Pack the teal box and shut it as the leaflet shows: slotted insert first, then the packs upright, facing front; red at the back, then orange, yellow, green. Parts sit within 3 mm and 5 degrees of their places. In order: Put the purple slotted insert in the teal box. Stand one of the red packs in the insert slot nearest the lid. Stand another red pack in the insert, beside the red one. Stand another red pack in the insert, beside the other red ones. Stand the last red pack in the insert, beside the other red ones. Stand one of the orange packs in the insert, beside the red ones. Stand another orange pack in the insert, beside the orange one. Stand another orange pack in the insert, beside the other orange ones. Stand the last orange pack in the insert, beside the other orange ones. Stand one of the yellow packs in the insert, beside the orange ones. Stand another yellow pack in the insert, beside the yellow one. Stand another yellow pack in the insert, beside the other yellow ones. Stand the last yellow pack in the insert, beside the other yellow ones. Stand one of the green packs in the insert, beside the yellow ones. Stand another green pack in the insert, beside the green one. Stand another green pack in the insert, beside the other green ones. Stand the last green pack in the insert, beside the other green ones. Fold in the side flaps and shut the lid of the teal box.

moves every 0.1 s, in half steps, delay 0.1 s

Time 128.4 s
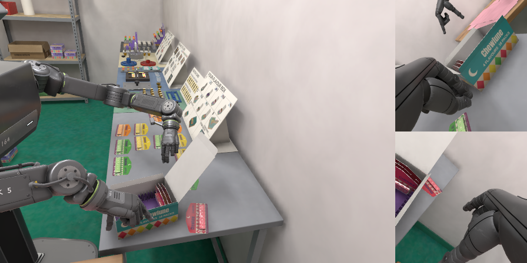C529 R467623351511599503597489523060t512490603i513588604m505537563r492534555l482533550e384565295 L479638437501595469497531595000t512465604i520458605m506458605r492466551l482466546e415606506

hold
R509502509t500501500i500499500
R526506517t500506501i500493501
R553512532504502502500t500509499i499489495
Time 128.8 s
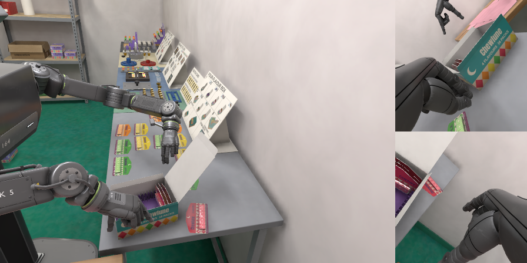C529 R469623352511599503597489523056t513492604i513584606m505537563r492534555l482533550e387564296 L479638437501595469497531595000t512465604i520458605m506458605r492466551l482466546e415606506

R575518545512504503500t500512494i500490490
R592524557519508506500t500513488i500492488
R602526562525510509500t500511488i500492490
R606530562531512512500t501511492i501490495e593518581
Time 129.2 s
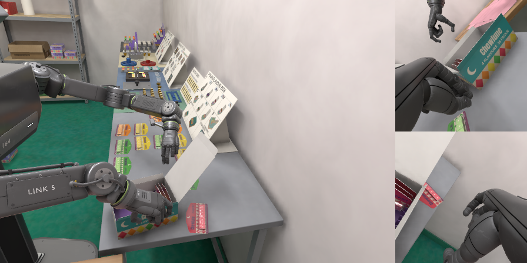C529 R482627360507599510598491520035t513507596i513572595m505537563r492534555l482533550e397564303 L480638437501595469497531595000t512465604i520458605m506458605r492466551l482466546e415606506

R606534562535514510500t501508497i501497499e587532584
R606542560535516510500t500504499i501496498m500499499r500500499
R602548556533516510500i500497499m500499500r499500500
R591558551529514509500t500502500i500496500r500500501
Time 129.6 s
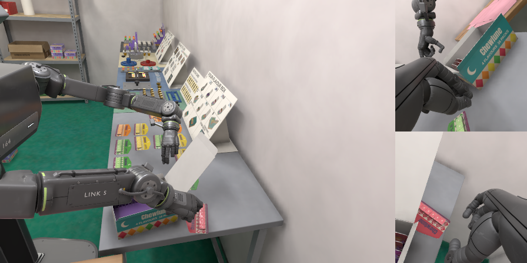C529 R504635373500595532600497509022t513515591i514563591m505536562r492534555l482533550e417573322 L479638437501595469497531595000t512465604i520458605m506458605r492466551l482466546e415606506

R576564543525512507500r500500501
R549560530516508502500i500499500
R524550515510506499500t500502499i500496498m500500499r500500499
R507530505t500501500i500500499m500501500
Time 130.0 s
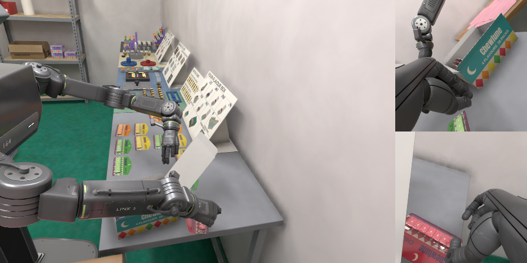C529 R514644379497590543600501504019t514517591i514561592m505536562r492534556l482533550e423584334 L480638437501595469497531595000t512465604i520458605m506458605r492466551l482466546e415606506

hold
hold
Ri500500501
hold
Rr500500501
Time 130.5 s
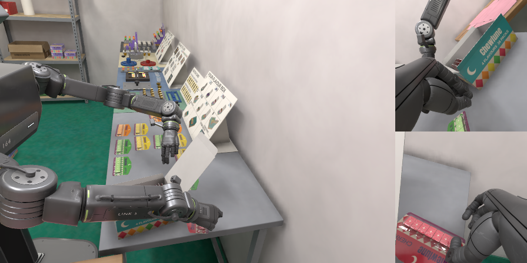C529 R515647379499590544600500503018t513518591i514561592m505537562r492534555l482533550e423588336 L479638437501595469497531595000t512465604i520458605m506458605r492466551l482466546e415606506

hold
hold
R496496500
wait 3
R494510501500502500500
R492522503500506500500
R491534505
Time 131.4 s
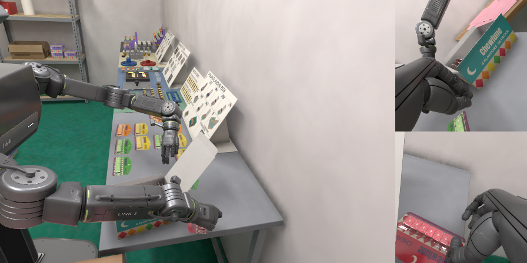C529 R515648379499590544600500502018t513518591i514560592m505537562r492534556l482533550e423588336 L479638437501595469497531595000t512465604i520458605m506458605r492466551l482466546e415606506

R493538505500506500500
R496538504
R496534502
R496528502
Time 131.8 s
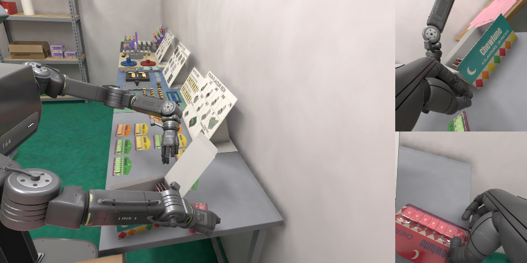C529 R514655380500590544600500499018t513518591i514560592m505537562r492534556l482533550e423591338 L479638437501595469497531595000t512465604i520458605m506458605r492466551l482466546e415606506

R496522500t500503500i500497500
R496514502t501505500i501495500
R496508500i501495500
Ri501495500
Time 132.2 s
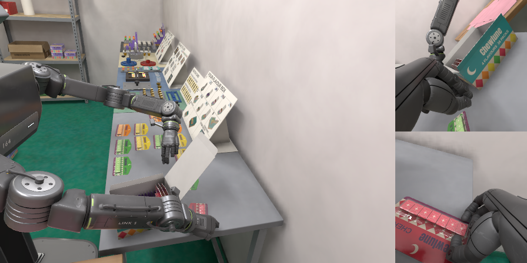C529 R514659380500590544600500499013t514521591i514557592m505537562r492534556l482533550e423595339 L479638437501595469497531595000t512465604i520458605m506458605r492466551l482466546e415606506

Rt500502500i500495500
Rt499502500i500495500
R496504502t500503500i500501500
Rt499500500i500499500
Rt500503499i501495498m500500498r500500498l500500499
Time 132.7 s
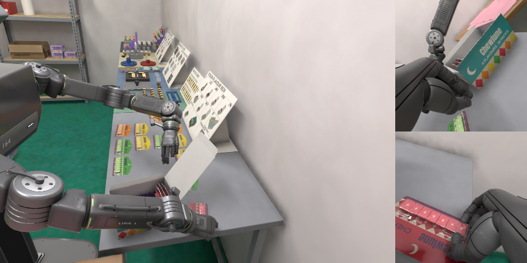C529 R514659380500590544600500499009t515523590i515553591m505537562r492534556l482533550e423595340 L479638437501595469497531595000t512465604i520458605m506458605r492466551l482466546e415606506

Rt500506498i501492497m500500497l501500498
Rt500507497i501491496r500500497
Rt500508497m500500497l501500498
R496500500r500500498l501500498 L496496498
R496482500m500500497r500500498 L489486489
R496458500500502500500r500500498l500500498e502464486 L480474478500502498500
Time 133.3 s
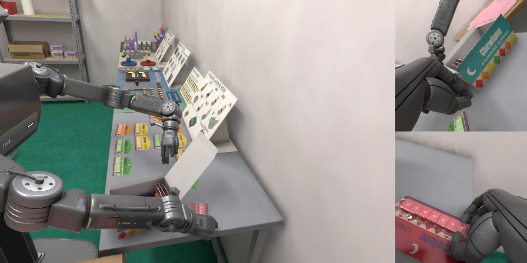C529 R514659380500590544600500499008t515524590i515553591m505537558r492534552l483533547e423595340 L479637437501595469497531595000t512465604i520458605m506458605r492466551l482466546e415606506

R498416498498508500500t500506498i501492497m500500497r500500498l500500498e505428476 L473458457505512489500
R501386492496518502500t500505498i501493497r500500498e506402479 L469448440511524477500
R518384466494532503500t500504498m500500498r500500498l500501498 L472446430516538464500
R531398439491544505500t500505498m500500498r500501498 L476452429519548454500
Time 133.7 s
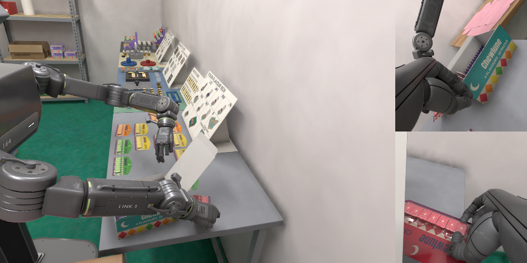C529 R516642378504591542599500489008t515524590i515553592m505537554r492533550l482533544e424579335 L475629427509596474513525596000t512465604i520458605m506458605r492466551l482466546e418602505

R509410421489550505500t500506497i501492496m500501498 L484458432520554446500
R471410418487552507500t500507497i502491496l500501499e474412459 L487464434520556444500
R434402422487548507500r500501499 L489466438519554442500e529466455
R417392430487540507500e444424429 L489468440519552442500e524454464
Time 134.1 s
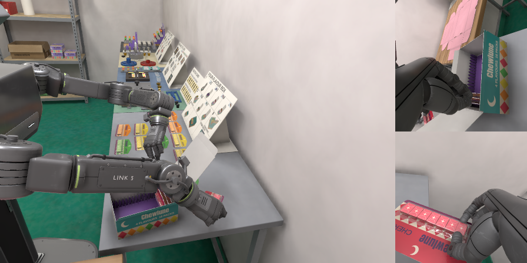C529 R516628365512593534593502462008t515524590i515552592m505538553r492534548l482534543e422568332 L474623416531593479545505589000t512465604i520458605m506458605r492466551l482466546e423598499

R415384434485528506500l500501500e439438431 L490472443517550440500e522454468
R419382434485516506500r499501499e437446438 L492474443517550438500e518462466
R418390440487506509500 L494476443515548435500t500499499i500499500m500499500r500500501l500500501e516472468
R415406454489500507500 L494476443515546435500t500504500i501494500m500494500r500501502
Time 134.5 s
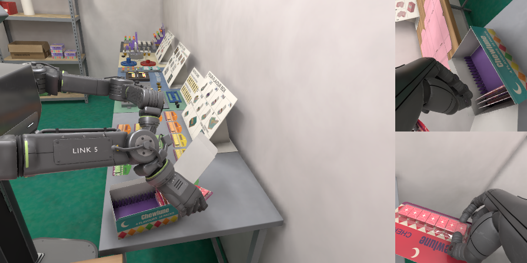C529 R501608352515596524585500447008t515524590i516552592m505538553r492536547l482535543e410554319 L473618406557578475567474569000t512465604i520458605m506458605r492466551l482466546e427591493

R420442481491498507500 L495474441516542433500t500508500i501489501m500490500r500502503l500500501
R433476503 L495474439518540432500i500491500r500501503l500500501
R458496511496498504500 L497474437518536432500l500500501
R481500508 L499474434520534430500l500500501
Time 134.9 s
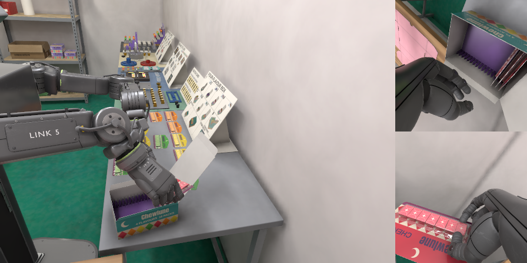C529 R488598348512597520585500447008t515524590i516552592m505538553r491536547l482535543e400549310 L474613394577553464564439546011t512472604i520449605m506449605r492467554l482466547e429586487

Rt501506498i501492496 L500472430522532430500r500499501l500500501
Rt501503499i500495498 L498468425522528430500l500500501
Rt501502499m500500501 L497466421524526434500
Rr500500501l500499501 L497464423523522440500
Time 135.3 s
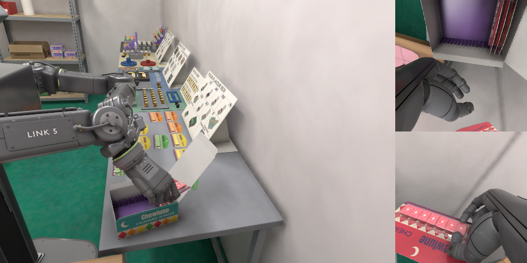C529 R487599349512598519585500448009t515524591i515552592m505538553r491536547l482535543e399549310 L475607380585524453538411525013t513473604i520448605m506448605r492466555l482466549e431581478

Rm500499502 L497468433517514458500
L497474451509508475500
L497484473
hold
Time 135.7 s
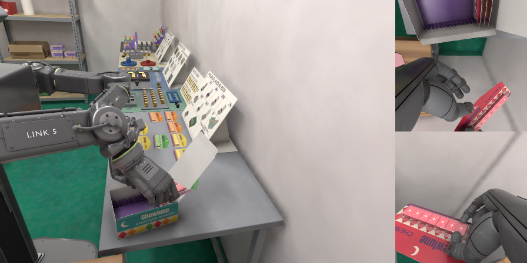C529 R487599349511598519585500448008t516524591i515552592m505537555r491536548l481534544e399549310 L475601368584507447516402513013t513473604i520448605m506448605r492466555l482466549e432576465

L498496500500500498500
hold
hold
hold
hold
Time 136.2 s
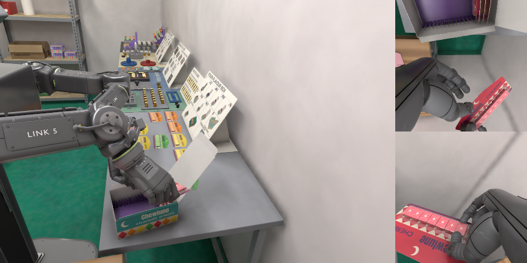C529 R487599349511598519585500448008t516524591i515552592m505537555r491536548l481534544e399549310 L475601367584507447516402512013t513473604i520448605m506448605r492466555l482466549e432576464

R498498504
hold
hold
R498500504
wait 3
L508504497483502512500
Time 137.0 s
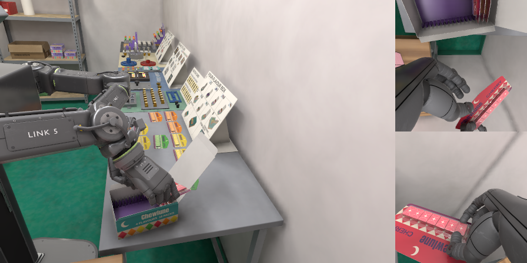C529 R487599349511598519585500448008t516524591i515552592m505537555r491536548l481534544e399549310 L475601367585507447516402513013t513473604i520448605m506448605r492466555l482466549e432576464

L517510492467504520500
L525512489467502520500
Rt499503499r500500501 L524508487478502514500
L517504488
